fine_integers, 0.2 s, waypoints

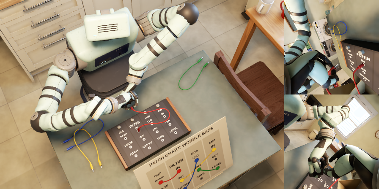R 462 -75 220, -5 24 -97, -5 97 24, 12, tips 12 22 105, 13 57 105, 5 36 62. L 478 -67 169, 86 -9 -51, 16 98 10, 0, tips 15 -29 90, 16 -47 92, 6 -38 53. Base. Camera 988 -278 1414, -40 21 -89, 49 87 -2
46164,-7512,21986,911,-30705,-3791,1211,1231,2206,10455,1270,5725,10521,548,3629,6236,47814,-6673,16941,2252,20927,56,48,1497,-2905,9037,1584,-4655,9158,559,-3770,5267,0,0,0

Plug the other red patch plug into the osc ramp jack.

46444,-7459,21739,883,-30586,-3732,1208,1236,2149,10375,1313,5796,10522,545,3627,6243,47823,-6665,16939,2253,20928,55,0,1575,-3486,8797,1684,-4055,8758,560,-3772,5258,1,-14,-2
